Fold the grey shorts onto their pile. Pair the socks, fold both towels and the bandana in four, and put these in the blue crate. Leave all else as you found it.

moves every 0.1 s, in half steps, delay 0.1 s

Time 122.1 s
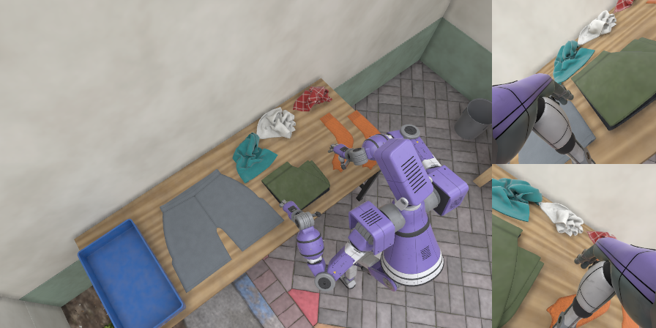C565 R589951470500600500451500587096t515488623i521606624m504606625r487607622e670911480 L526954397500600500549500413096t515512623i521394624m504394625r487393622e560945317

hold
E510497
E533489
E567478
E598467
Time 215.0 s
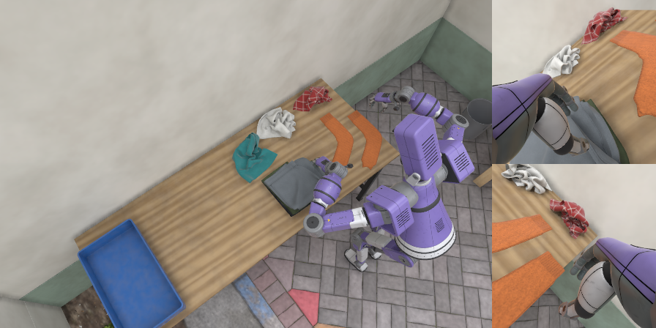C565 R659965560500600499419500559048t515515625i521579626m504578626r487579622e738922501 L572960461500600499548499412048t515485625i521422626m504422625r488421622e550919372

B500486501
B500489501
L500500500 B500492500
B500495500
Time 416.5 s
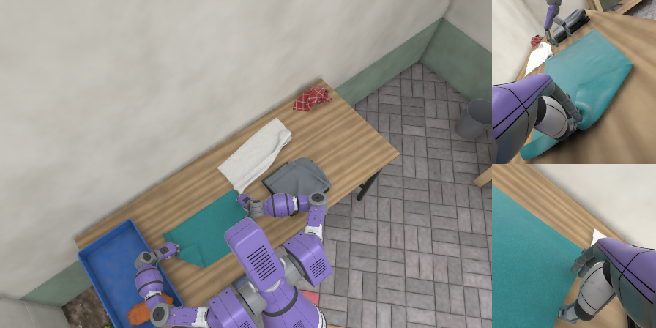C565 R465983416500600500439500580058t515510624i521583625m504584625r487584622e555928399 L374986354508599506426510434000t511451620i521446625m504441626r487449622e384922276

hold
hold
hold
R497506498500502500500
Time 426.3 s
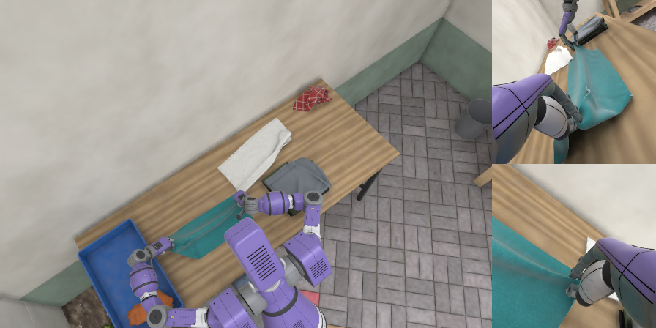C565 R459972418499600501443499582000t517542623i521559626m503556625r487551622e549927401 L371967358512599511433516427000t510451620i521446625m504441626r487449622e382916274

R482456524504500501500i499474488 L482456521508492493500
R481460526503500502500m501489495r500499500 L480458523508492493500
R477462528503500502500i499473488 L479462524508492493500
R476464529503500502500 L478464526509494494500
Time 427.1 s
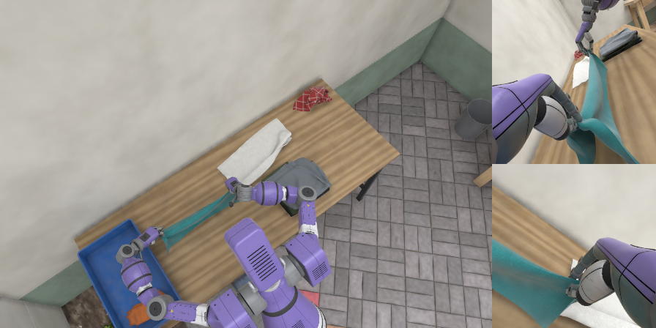C565 R449955431496600506443493582000t516542623i520559626m503556625r487550622e541921405 L362950369520595525444532424000t510451620i521446625m504440626r488449622e381913283

R483486522 L483484520505496496500
R487490518502500501500 L488490513
R493494510 L494494508
R498498503502500501500
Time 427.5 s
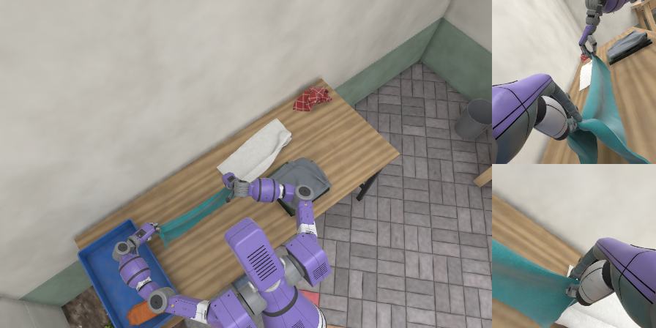C565 R445952435495600507443491582000t516542623i520559626m504556625r487550622e537919405 L359947373522593528446536424000t510451620i521446625m504440626r488449622e382911290

L500500500500498500500
R501500498 L498500499
hold
hold
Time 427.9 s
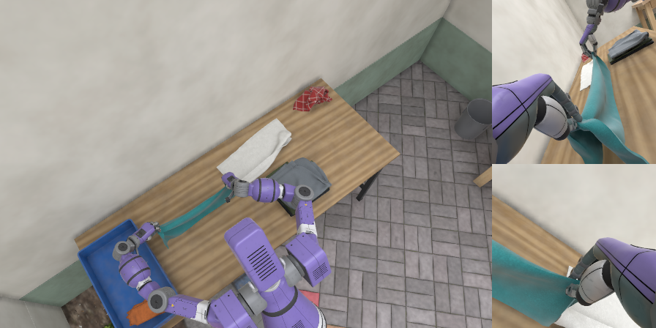C565 R445952435495600507443491582000t516542623i520559626m504556625r487550622e536919405 L358947374522593528447536423000t510451620i521446625m504440626r488449622e382911291

hold
hold
R501506498 L500510497502502501500
R505514496502500501500 L502520494
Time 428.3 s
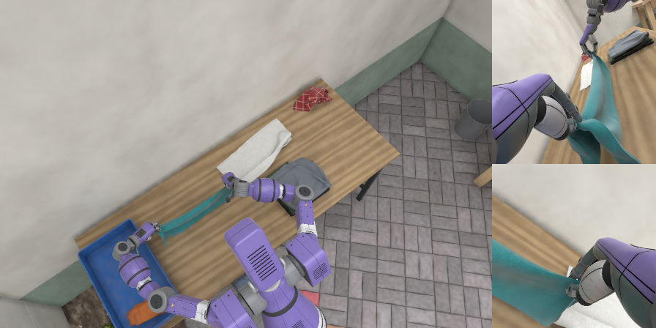C565 R445952435495600508443491582000t516542623i520559626m504556625r487550622e537919405 L358947374521593529446536423000t510451620i521446625m504440626r488449622e382911291

R509524492e517506498 L504528491502504501500
R511528488503500502500 L507532488505506504500
R515532486503500502500 L509536484505506504500
R518534483505500504500 L513536482506504505500e498514469
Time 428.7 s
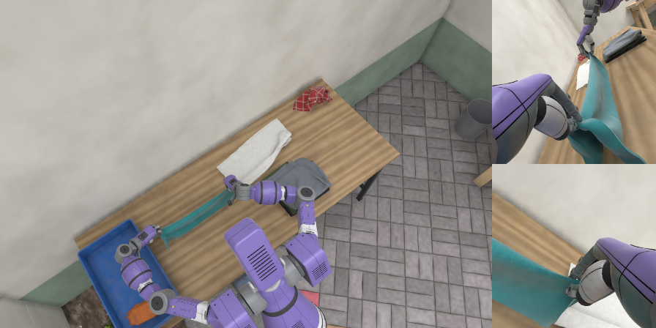C565 R447958433493599509443488582000t516542623i520559626m504556625r487550622e539921405 L360954371521593530443536426000t510451620i521446625m504440626r488449622e383914289

R520534480506500505500 L518536479507504508500e498516456
R522534477506500505500 L522536474507504508500e500520450
R524534478506500505500 L525534476508504506500e503520452
R524532478508500506500 L525530476510504507500
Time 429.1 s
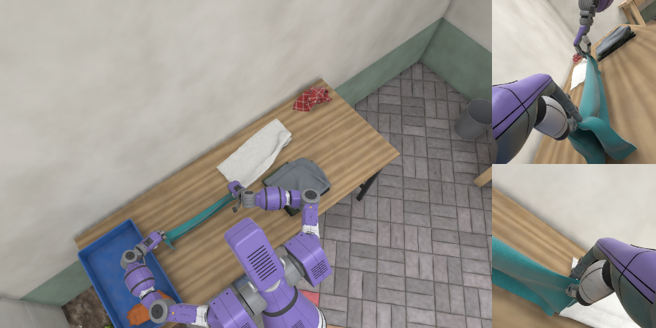C565 R452965429490599514444483581000t516542623i520559626m504556625r487550622e546925402 L364962367517593534439537430000t510451620i521446625m504440626r488449622e383918280

R525532476508500506500 L526530475510504507500
R526534475506500505500 L528532473507504508500
R525534476506500505500 L526534475506504509500
R524532478506500505500t504534480 L525534476503504512500
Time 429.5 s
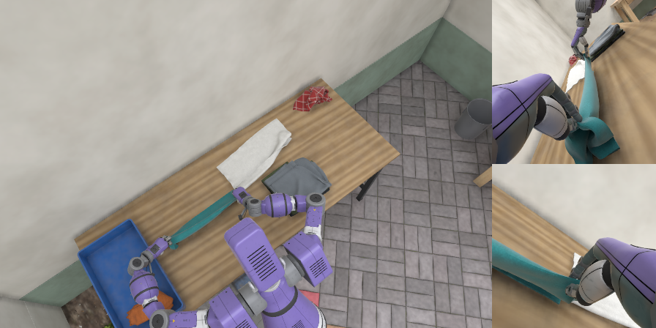C565 R457972424486597519445476580000t516542623i520560626m504556625r487550622e553929399 L369968362512591539435537434000t510451620i521446625m504440626r488449622e384921270

R523532480506500505500 L524534478499504514500i498520490
R521532478506500505500 L526534479496502515500
R521532478506500505500 L524536478496502515500
R521532478506500505500 L524534478499502514500
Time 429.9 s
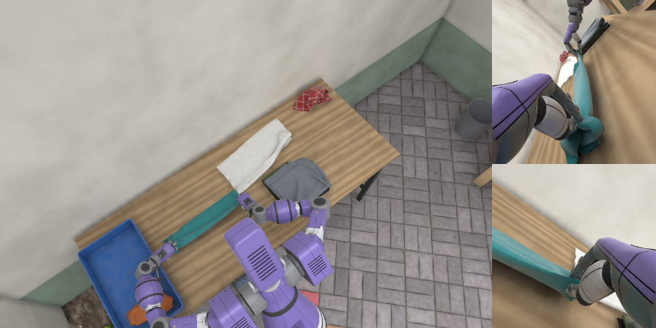C565 R461979420482595524446470578000t516543623i520560626m504556625r487550622e559932395 L374976357503592538430529435000t511451620i522447625m504440627r488449622e385922262

R521530478506500505500e520508487 L524532478498502516500
R520530480505500504500 L523534480495502516500
R519526482503500502500 L522532481494502515500
R514520485503500502500 L516526485493500512500e498486489
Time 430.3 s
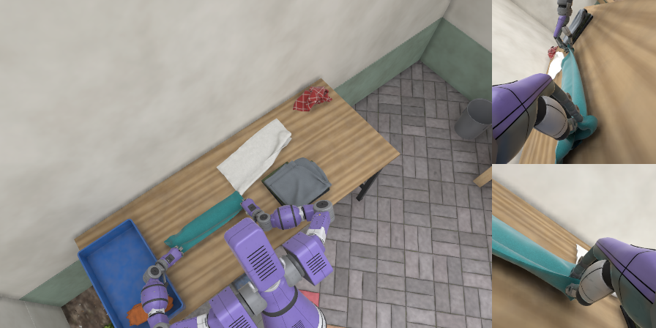C565 R466985415479594528447465577000t516543623i520560626m504556625r487550622e563935392 L379984352493593536426519436000t511451620i522447625m504440626r488449622e386922256

R510516490 L511518488494498511500
R508512493502500501500 L507512490497500508500
R505506496 L506508495498500503500
R501502498
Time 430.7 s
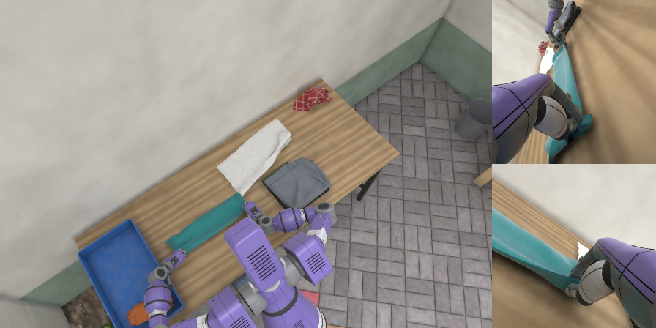C565 R468988413478593530447463576000t516543623i520560626m504556625r487550622e565936390 L381987350486593533425512435000t511451620i522447625m504440626r488449622e386919254

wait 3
Rt504533481 Lt509473484
Rt502525488i499478491m501492496r500502500 L500502500t508481490i498514493m500512494r500498500
R501500498t500507497i500489496m500498498r500506500 Lt505499499i498503498m500506497r500494500
Rt499494501i501497499m500502500r500508500 Lt504512504i498496501m500502499r500492500
